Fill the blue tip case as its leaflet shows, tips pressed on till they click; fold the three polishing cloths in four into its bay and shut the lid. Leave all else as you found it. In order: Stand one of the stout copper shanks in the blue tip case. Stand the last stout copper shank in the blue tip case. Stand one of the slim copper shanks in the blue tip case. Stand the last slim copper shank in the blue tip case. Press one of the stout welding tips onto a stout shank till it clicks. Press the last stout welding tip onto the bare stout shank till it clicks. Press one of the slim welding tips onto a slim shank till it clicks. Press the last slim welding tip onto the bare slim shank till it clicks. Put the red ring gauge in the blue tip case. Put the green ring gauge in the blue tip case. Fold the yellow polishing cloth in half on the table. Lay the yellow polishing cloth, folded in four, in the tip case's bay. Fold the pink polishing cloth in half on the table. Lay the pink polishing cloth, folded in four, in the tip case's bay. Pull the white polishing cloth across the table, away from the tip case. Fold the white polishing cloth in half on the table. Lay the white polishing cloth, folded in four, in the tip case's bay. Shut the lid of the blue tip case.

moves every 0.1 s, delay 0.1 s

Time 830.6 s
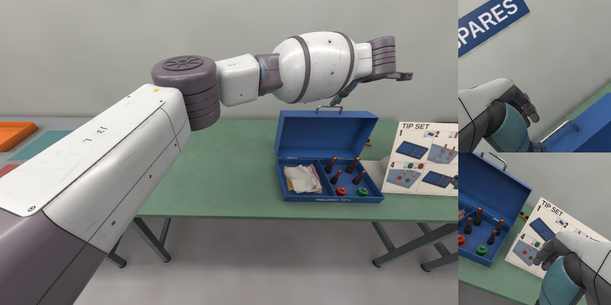C543 R676608319499600500517500599090t521503653i530613655m505613654e665507189 L600576410506594532486533407038t521471654i530413655m506412654e480537332 E500544

L510505511502499500500
L507506507
L503506506e507500498
L502506503
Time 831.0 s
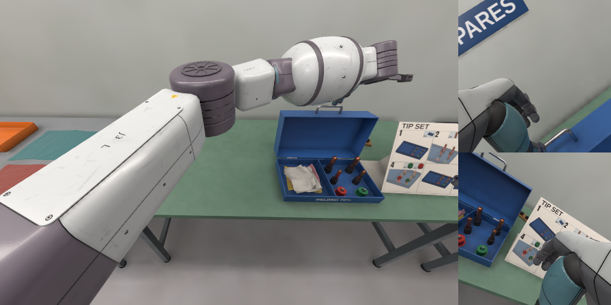C543 R676608319499600500517500599090t521503653i530613655m505613654e665507189 L604579414505594534487534407038t521471654i530413655m506412654e489539329 E500544

L501505502
L501505501
hold
hold
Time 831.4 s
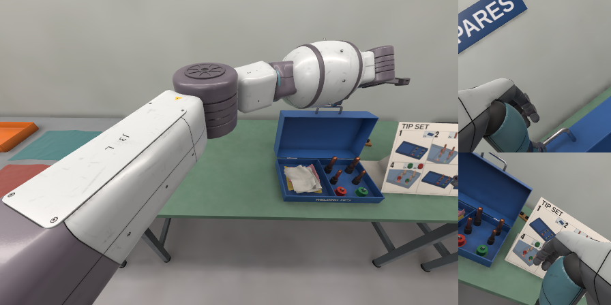C543 R676608319499600500517500599090t521503653i530613655m505613654e665507189 L604580415505594534487534407038t521471654i530413655m506412654e490540329 E500544

hold
L500501500
L500503501500499500500
L500506501
L500508502
L500511502
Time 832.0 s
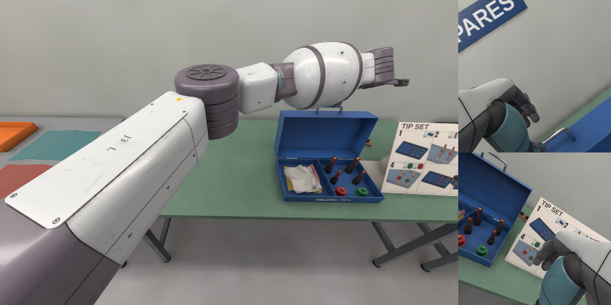C543 R676608319499600500517500599090t521503653i530613655m505613654e665507189 L604582415505594534487534407038t521471654i530413655m506412654e490541328 E500544

L500512503
L500513503
L501512503
L501511502
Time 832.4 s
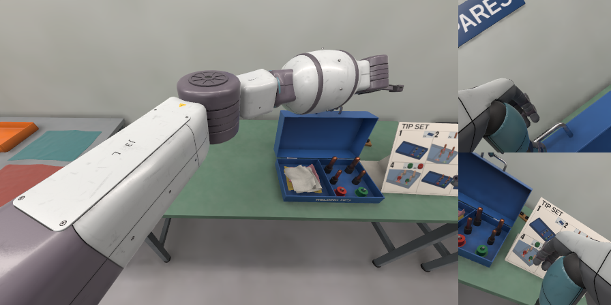C543 R676608319499600500517500599090t521503653i530613655m505613654e665507189 L604586416505594534488534407038t521471654i530413655m506412654e491543328 E500544

L500509501
L500507501
L500504501
L500502500
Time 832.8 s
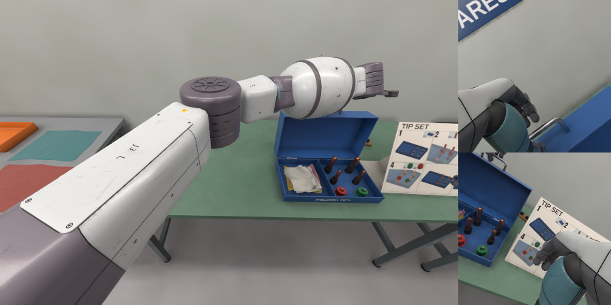C543 R676608319499600500517500599090t521503653i530613655m505613654e665507189 L604590417505594534488535407038t521471654i530413655m506412654e492546328 E500544

L500501500
hold
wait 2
Lt500495500i500503500m500503500
Lt500494500i500505500m500505500
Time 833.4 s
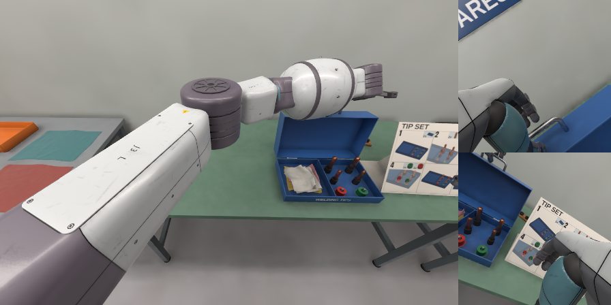C543 R676608319499600500517500599090t521503653i530613655m505613654e665507189 L604591417505594534488535407038t521471654i530413655m506412654e492546328 E500544

Lt500494500i500505500
Lt500495500i500505500m500505500
Lt500495500i500505500m500505500
Lt500495500i500505500m500505500
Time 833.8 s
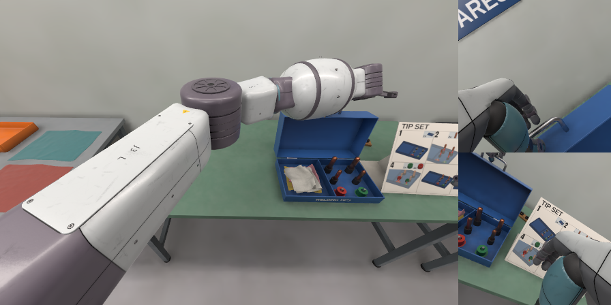C543 R676608319499600500517500599090t521503653i530613655m505613654e665507189 L604591417505594534488535407026t521465654i530418655m506418654e492546328 E500544

Lt500495500i500505500m500505500
Lt500495500i500505500m500505500
Lt500495500i500505500m500505500
Lt500499499i500505500m500505500
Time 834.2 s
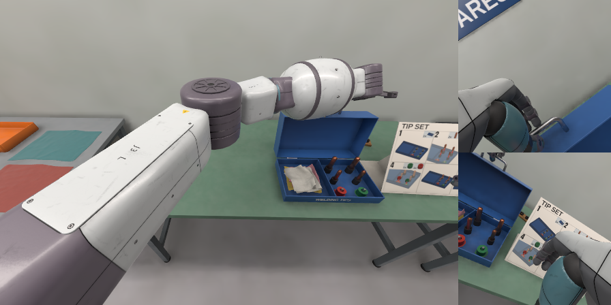C543 R676608319499600500517500599090t521503653i530613655m505613654e665507189 L604591417505594534488535407014t522459654i530425655m506424654e492546328 E500544

Lt500500499i500505500m500505500
Li500506500m500505500
Li500506500m500505500
Li500505500m500505500
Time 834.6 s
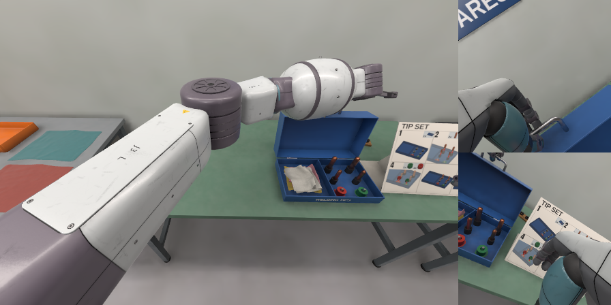C543 R676608319499600500517500599090t521503653i530613655m505613654e665507189 L604591417505594534488535407008t522459653i530431655m506430654e492546328 E500544

Lt500497500i500502499m500500499
Lt500492498i500504498m500500499
Lt501488497i499506497m500501499
Li499507497
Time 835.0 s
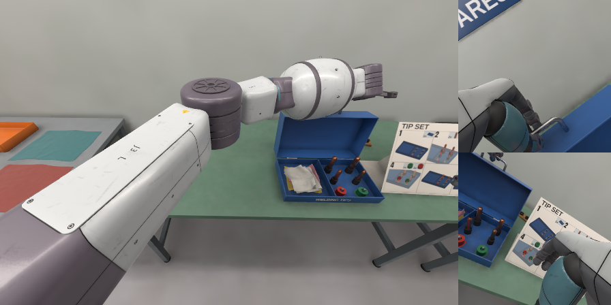C543 R676608319499600500517500599090t521503653i530613655m505613654e665507189 L604591417505594534488534407004t522458653i530434655m506433654e492546328 E500544

Lt501488497i499508497m500503499
Li500508497
hold
hold
hold
R500500500
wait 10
L500498497
L500497494e499495502
L500496490501500500500e495494502
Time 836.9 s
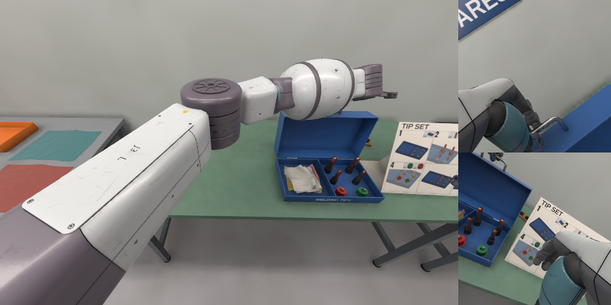C543 R676608319499600500517500599090t521503653i530613655m505613654e665507189 L604591417505594534488535407001t522456653i530434654m506435653e491546328 E500544

L500494486
L500494483502500500500
L500494481503500500500
L500494479503500500500
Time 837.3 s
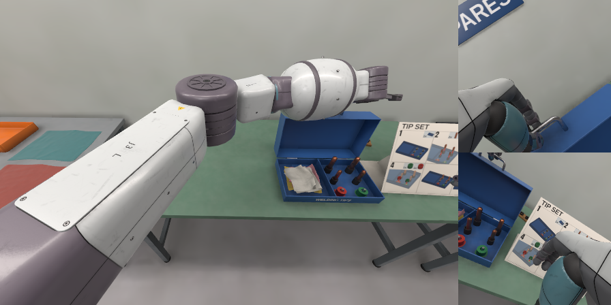C543 R676609319499600500517500599090t521503653i530613655m505613654e665507189 L604590411505593537488537408001t522456653i530434655m506435653e488545329 E500544

L500495479502500500500
L500495479502500500500e493495502
L501496479503500500500e494495502
L501496479503500500500
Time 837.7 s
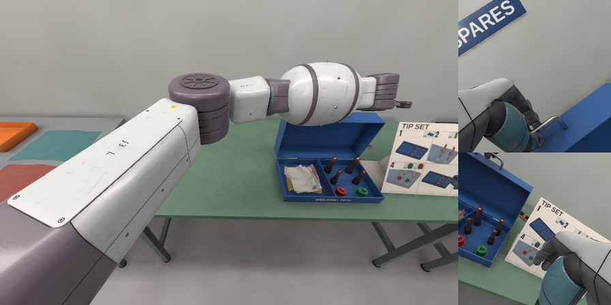C543 R676609319499600500517500599090t521503653i530613655m505613654e665507189 L604589403505591541488541410001t522456653i530434654m506435653e485544330 E500544

L501497478502500500500e496508501
L500498478502500499500e496515501
L500498479503500499500e497513500
L501499479503500500500e499506500
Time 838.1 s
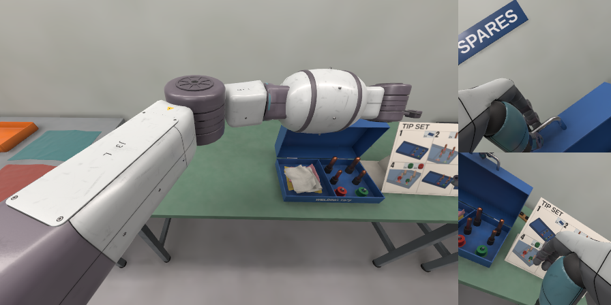C543 R676608319499600500517500599090t521503653i530613655m505613654e665507189 L604588396506590544489545411001t521456653i530434654m506435653e483547330 E500544

L501499479503500500500e500501500
L501500477502500500500
L501501478502500500500
L501502478503500500500
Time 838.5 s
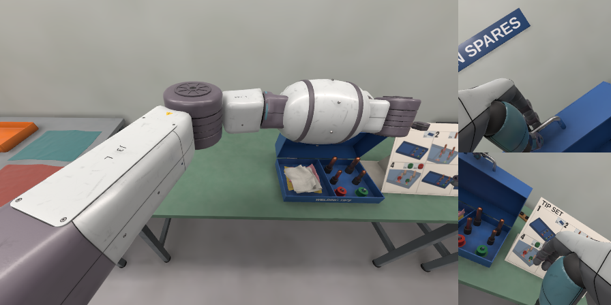C543 R676608319499600500517500599090t521503653i530613655m505613654e665507189 L604589388506587548489549413001t521456653i530434654m506435653e482549331 E500544

L501502478503500500500e501511499
L501503478503500500500e502519498
L501504479502499500500e502517497
L501504479502500500500
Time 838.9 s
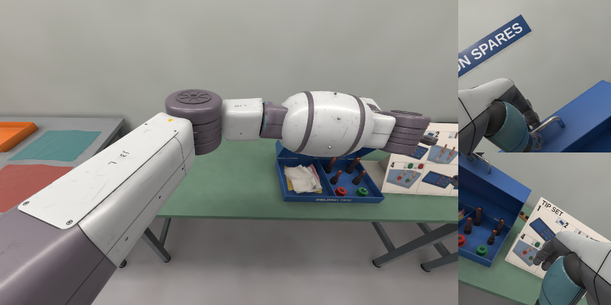C543 R676608319499600500517500599090t521503653i530613655m505613654e665507189 L604591380507585552489553416001t521456653i530434654m506435653e482554330 E500544

L501504479503500500500
L501505481503500500500
L501504484502500500500e503513497
L501502488501500500500e502516497
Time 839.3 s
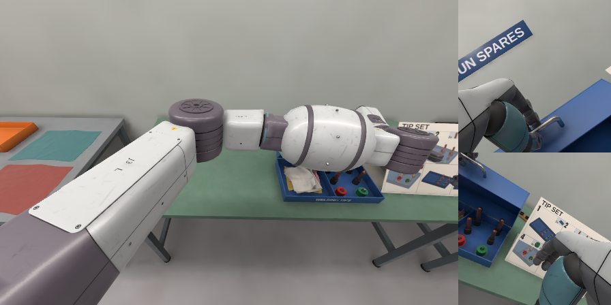C543 R676609319499600500517500599090t521503653i530613655m505613654e665507189 L604594372507583556490556418001t521456653i530434654m506435653e482560329 E500544

L501501491e502515497
L501500494
hold
L501498497
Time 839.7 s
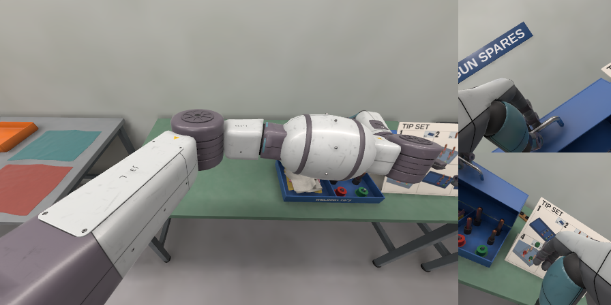C543 R676608319499600500517500599090t521503653i530613655m505613654e665507189 L604595369507582556490557418001t521456653i530434654m506435653e483564328 E500544

hold
L502498497501500500500
L502500493
L503502489502500500500
L503505485502500500500e504515495
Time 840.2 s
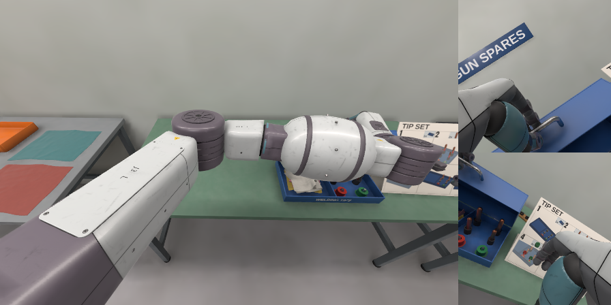C543 R676608319499600500517500599090t521503653i530613655m505613654e665507189 L604595369507582557490558419001t521456653i530434654m506435653e483564328 E500544

L502507484502500500500e503524493
L502509483503500500500e503522493
L502509484503500500500e503522493
L502510484502500500500e503527491
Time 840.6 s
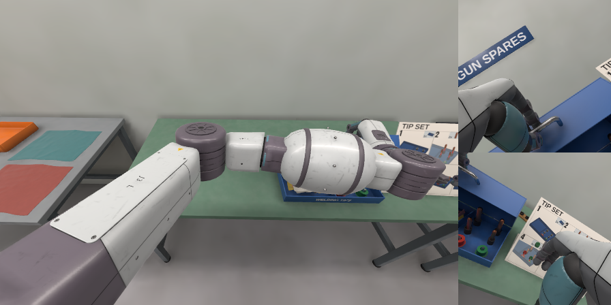C543 R676608319499600500517500599090t521503653i530613655m505613654e665507189 L604599363507579561491561421000t520455653i530434654m506435653e484574325 E500544

L501510484502500500500e503530489
L501511485503500500500e503529488
L502511485503500500500e503523489
L501512485503500500500t503490497m501503499e503522489
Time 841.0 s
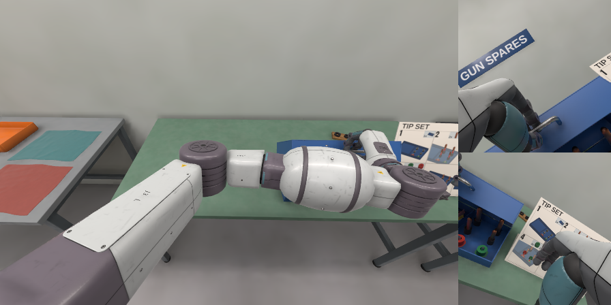C543 R676608319499600500517500599090t521503653i530613655m505613654e665507189 L605603357507577563491564423000t520454653i530434654m506435653e485585321 E500544

L501512486503500500500e502526487
L501513486503500500500e502530484
L501512487503500500500e502530483
L501513487503500500500e502530482
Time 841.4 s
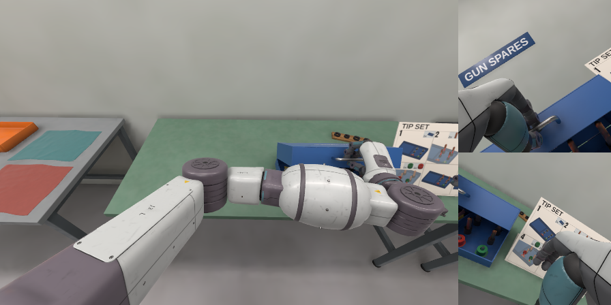C543 R676608319499600500517500599090t521503653i530613655m505613654e665507189 L605608353507575566492566426000t521454652i530434654m506436653e485594317 E500544

L501514487e502529482
L501514488503500500500e502522485
L501514489503500500500e501520485
L501515489503500500500e501524482
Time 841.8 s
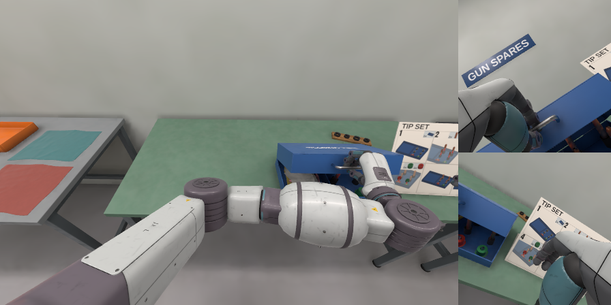C543 R676608319499600500517500599090t521503653i530613655m505613654e665507189 L605614348508572569492570429000t521453652i530434654m507436653e485607309 E500544

L501515489502500500500e501527479
L501516490503500500500e500526479
L501515491503500500500e500519483
L501515491503500500500e500515487
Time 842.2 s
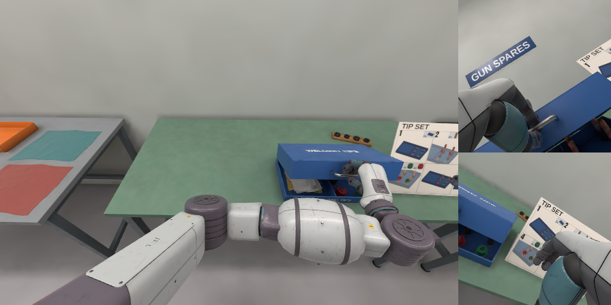C543 R676608319499600500517500599090t521503653i530613655m505613654e665507189 L605619345508570571493572431000t522452652i530435654m507437653e485615303 E500544

L500513493e500513488
L500512494502500500500e500514487
L500509496e500512488
L501508496501500500500e500508491
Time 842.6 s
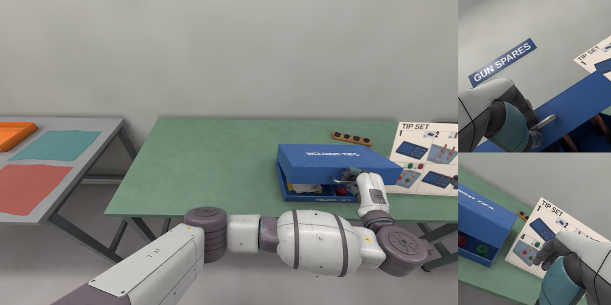C543 R676608319499600500517500599090t521503653i530613655m505613654e665507189 L605624342508567574493574433000t522452652i530435654m507437653e484621297 E500544

L501505498
hold
L500501499
L500500499
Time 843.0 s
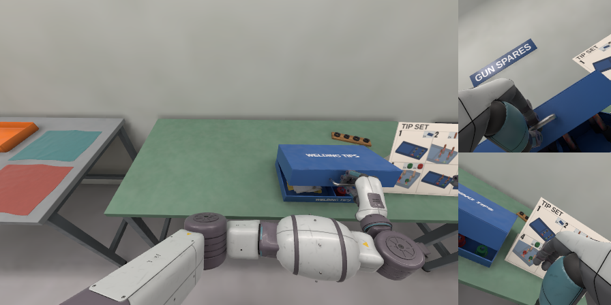C543 R676609319499600500517500599090t521503653i530613655m505613654e665507189 L605627341508566574493575434000t522451652i530435654m507438652e484623295 E500544

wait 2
L500500499
L500502498
L500503498501500500500
L500504497
L500505497501500500500
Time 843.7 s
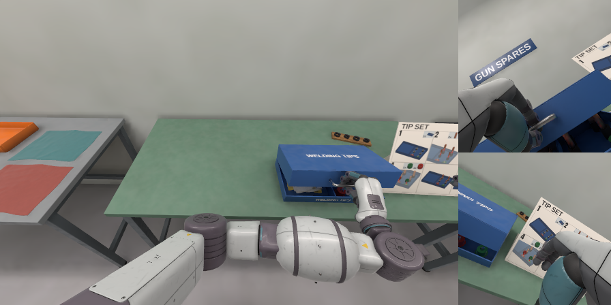C543 R676609319499600500517500599090t521503653i530613655m505613654e665507189 L605627341508566575493575434000t522451652i530435654m507438652e484623295 E500544

L500505497501500500500e500507493
L500505497e500510490
L500506497501500500500e500511488
L500506498e500509490
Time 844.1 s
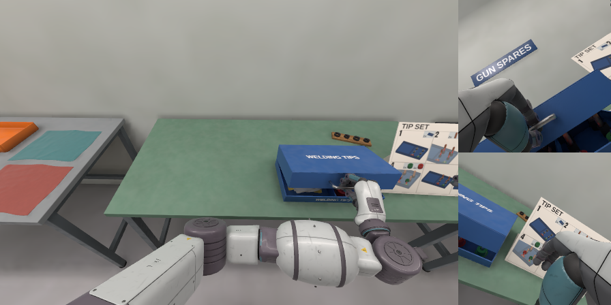C543 R676608319499600500517500599090t521503653i530613655m505613654e665507189 L605629340508565575494576435000t522451652i530435654m507438652e484626292 E500544

L500506498501500500500
L500506498501500500500
L500505498
L500506498501500500500
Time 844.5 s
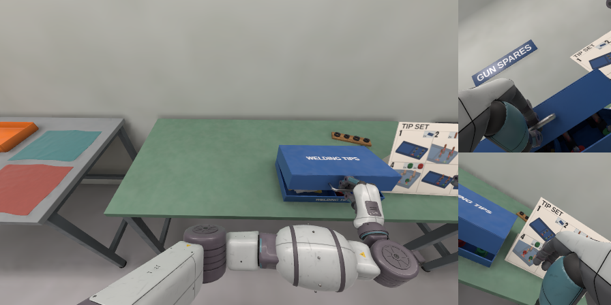C543 R676608319499600500517500599090t521503653i530613655m505613654e665507189 L605632339508564576494577436000t522451652i530435654m507438652e484628289 E500544

L500506498502500500500
L500506498
L500506498
L500506498501500500500
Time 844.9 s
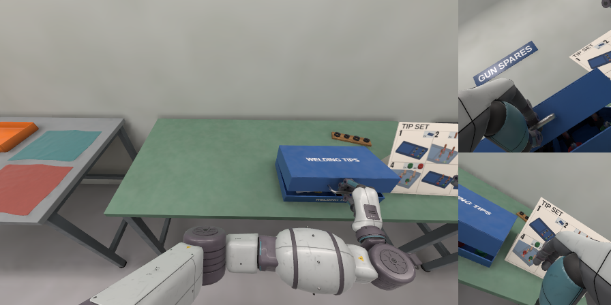C543 R676608319499600500517500599090t521503653i530613655m505613654e665507189 L605634339508563578494578438000t522451652i530436654m507438652e484629288 E500544

L500505498
L500505498t500493498i500506498m499500500
L500504499e500504494
L500504499501500500500e500507491
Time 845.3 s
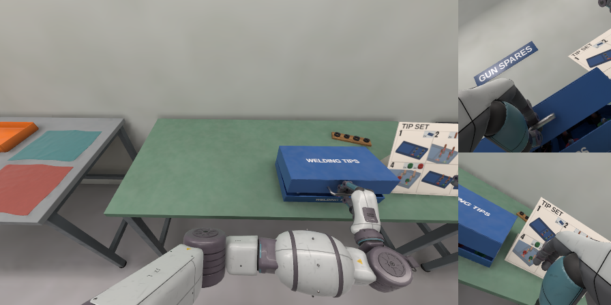C543 R676608319499600500517500599090t521503653i530613655m505613654e665507189 L605636338508562578494579438000t522451652i530436654m506438652e483630287 E500544

L500504499e500509489
L500504499i499508497e499507491
L500503499
L500502499501500500500
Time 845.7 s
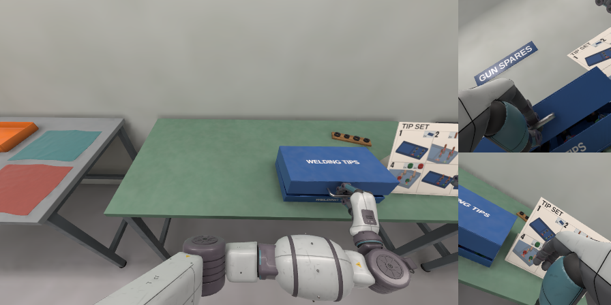C543 R676608319499600500517500599090t521503653i530613655m505613654e665507189 L605638338508561579494579439000t522450652i530436654m506438652e483633283 E500544

L500503499
L500502499
L500502499
L500502499
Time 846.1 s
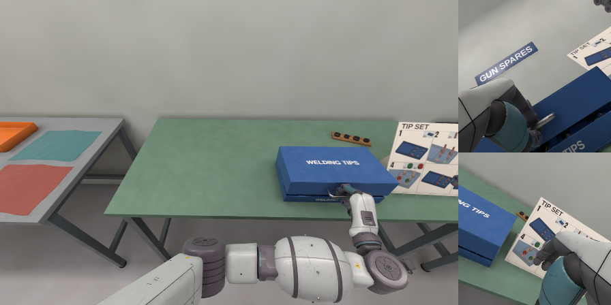C543 R676608319499600500517500599090t521503653i530613655m505613654e665507189 L605639338508561579494579440000t521450652i530436654m506438652e483633283 E500544

L500502499501500500500
L500502499
L500503499
hold
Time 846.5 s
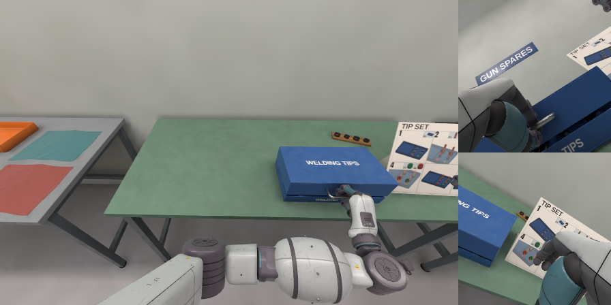C543 R676608319499600500517500599090t521503653i530613655m505613654e665507189 L605640338508560580494580440000t521450652i530436654m506438652e483634282 E500544

L500502499
L500502499
L500502499
L500502500501500500500
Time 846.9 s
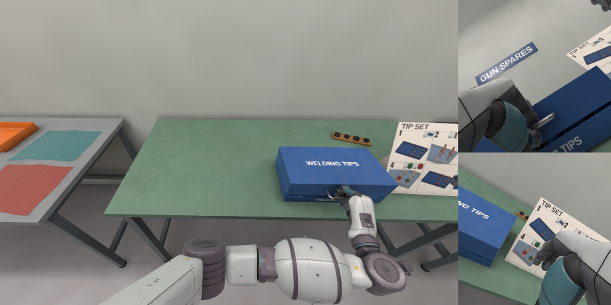C543 R676608319499600500517500599090t521503653i530613655m505613654e665507189 L605641337508560580494580440000t521450652i530436654m506438652e483634282 E500544

L500502500
L500502499
L500502499
L500502499
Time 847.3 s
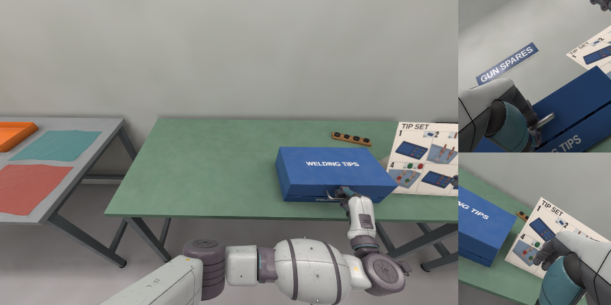C543 R676608319499600500517500599090t521503653i530613655m505613654e665507189 L605642337508559580494581441000t521450652i530436654m506438652e483634282 E500544

L500502499
hold
L500502500
L500502500501500500500
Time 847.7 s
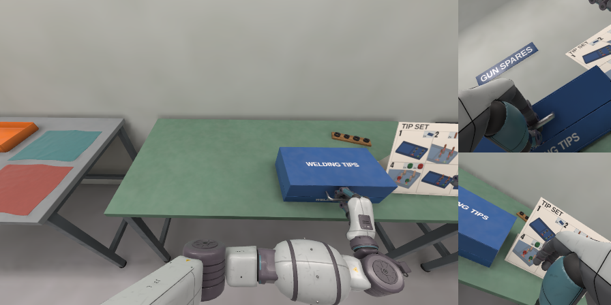C543 R676608319499600500517500599090t521503653i530613655m505613654e665507189 L605643337508559580494580441000t521450652i530436654m506438652e483634281 E500544

L500502499
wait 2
Lt501494498
Lt501500499i500501499m500495501
Lt500510501i500488501m500485502
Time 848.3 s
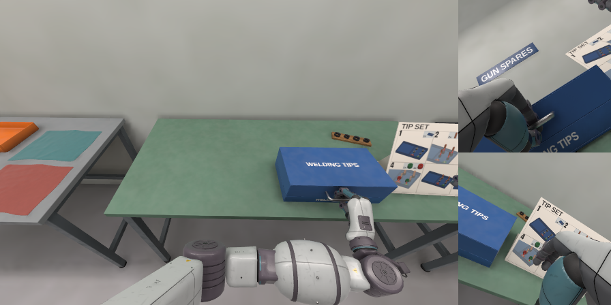C543 R676608319499600500517500599090t521503653i530613655m505613654e665507189 L605644337508559581494581442000t521450652i530436654m506438652e483635281 E500544

Lt500517502i500483501m500482502
Lt500516502i500481501m500485501
Lt500510501i500489500m500486502
Lm500486502
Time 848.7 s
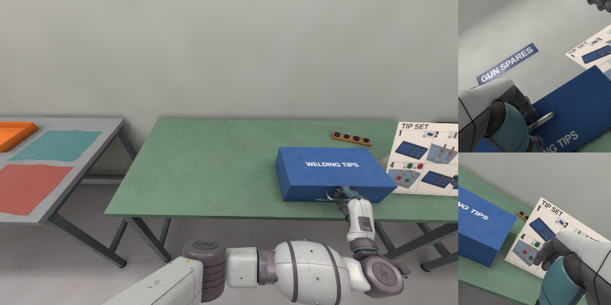C543 R676608319499600500517500599090t521503653i530613655m505613654e665507189 L605644337508559581494581442021t521464653i530420655m506426653e483635281 E500544

Li500497500m500486502
Lm500486502
Lm500486503
hold
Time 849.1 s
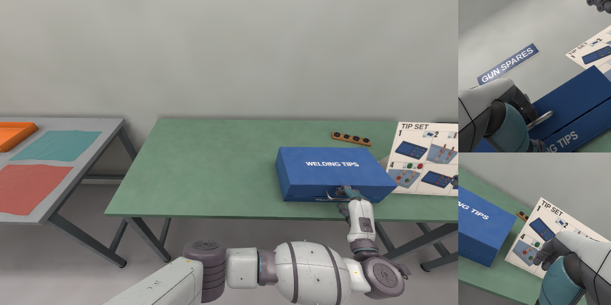C543 R676608319499600500517500599090t521503653i530613655m505613654e665507189 L605644336508558581495581442031t521468653i530415654m506419652e484635281 E500544

Li500501500m500489503
Lm500489503
L499499505m500490503
Lm500490503
L500499504
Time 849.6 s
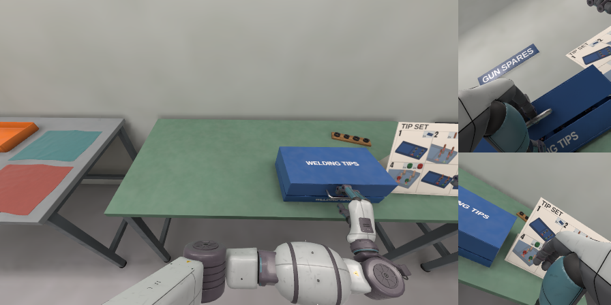C543 R676608319499600500517500599090t521503653i530613655m505613654e665507189 L605643336508558581495582442033t521468653i530416654m506414654e484635281 E500544

L500499504m500492503
L500498504
L500498503m500493502
L500497503
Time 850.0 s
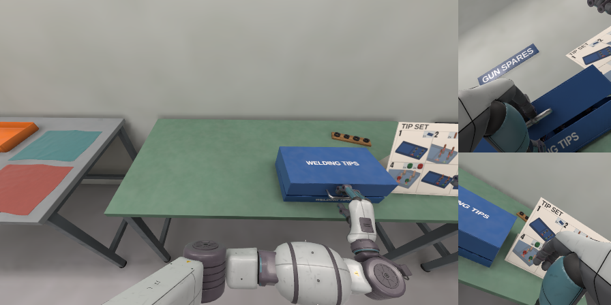C543 R676608319499600500517500599090t521503653i530613655m505613654e665507189 L605643336508558581495581442033t521468653i530416654m506414655e484635281 E500544

L499497502m499493502
L499497501m499494502
L499497501
L500496501m500496501
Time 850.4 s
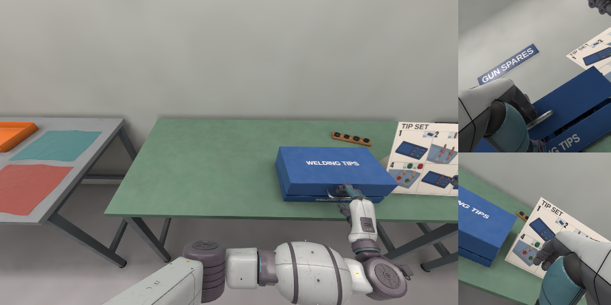C543 R676608319499600500517500599090t521503653i530613655m505613654e665507189 L605642335508558581495581442034t521468653i530416654m506413656e483635281 E500544

L500496500m500497500
L500495498m500498500
L499495496m500499500e499499503
L499494493499500500500m500504499e500499502
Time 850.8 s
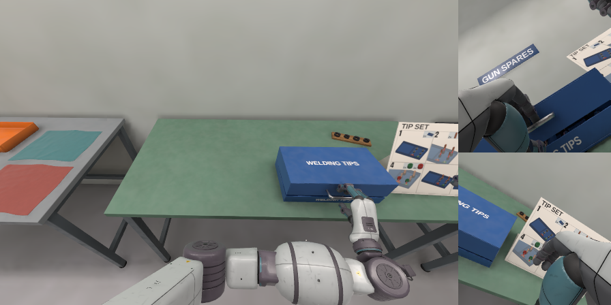C543 R676608319499600500517500599090t521503653i530613655m505613654e665507189 L605640334508559581494581442035t521468653i530416654m505410656e483635281 E500544

L499493491m500505499
L499491488499500500500
L499490487498500500500e501508489
L499490487m500501499e501512481
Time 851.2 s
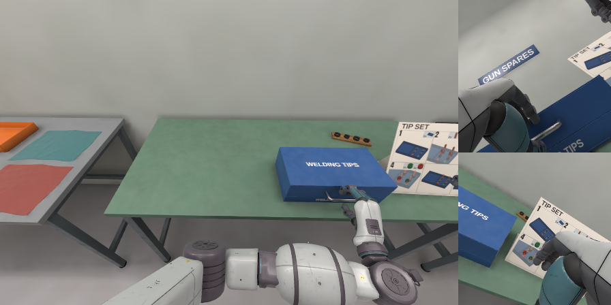C543 R676608319499600500517500599090t521503653i530613655m505613654e665507189 L604637331508560580494580441033t521468653i530416654m505414655e483635281 E500544

L499491487499500501500e501509484
L499493492
L499497497500500500500
hold
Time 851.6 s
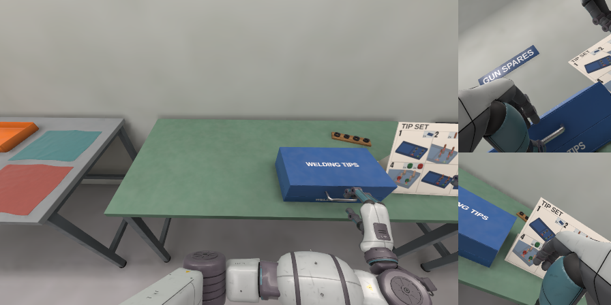C543 R676608319499600500517500599090t521503653i530613655m505613654e665507189 L604634326508561579494579439032t521468653i530416654m506416654e484638275 E500544

L500501501
hold
hold
L497491495498501500500t500503500i500496500m500497500
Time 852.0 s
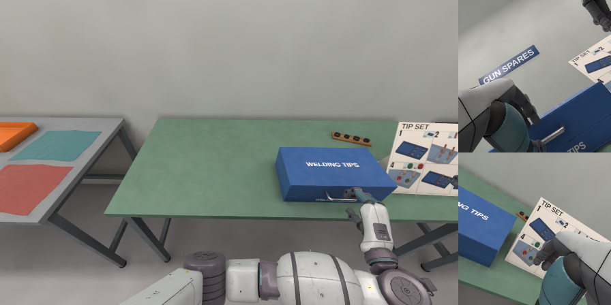C543 R676608319499600500517500599090t521503653i530613655m505613654e665507189 L604634326508561579494579439032t521468653i530416654m506416654e484638275 E500544

L493483491497502500500t500507500i500493500m500493500
L490480489496502500500t500510500i500490500m500490500
L488481491496502501500t500511500i500489500m500489500e492501503
L487481493496503501500t500511500i500489500m500489500e491500506
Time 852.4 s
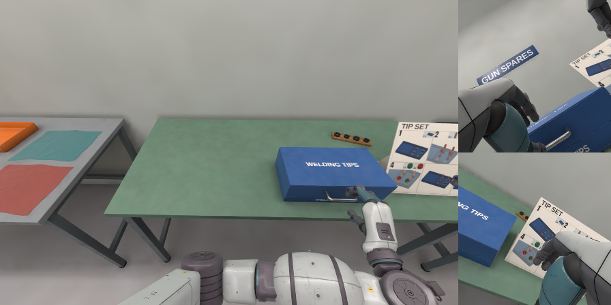C543 R676608319499600500517500599090t521503653i530613655m505613654e665507189 L602629323509564576492577436045t521474653i530409655m505409654e482639275 E500544

L486482496496503501500t500512500i500489500m500489500e489500506
L483483499495503501500t500512500i500489500m500489500e488501505
L480482501495503501500t500510500i500491500m500491500e486501506
L476482501494503501500i500494500e483497512
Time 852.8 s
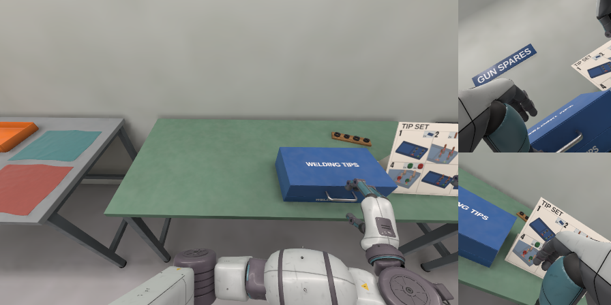C543 R676608319499600500517500599090t521503653i530613655m505613654e665507189 L596621320512569571488572432073t521489654i530395655m505395654e477639277 E500544

L473481501494503501500e479489524
L471481502494503501500e478488525
L469483502493503502500e477489523
L468484501493503502500e477492517
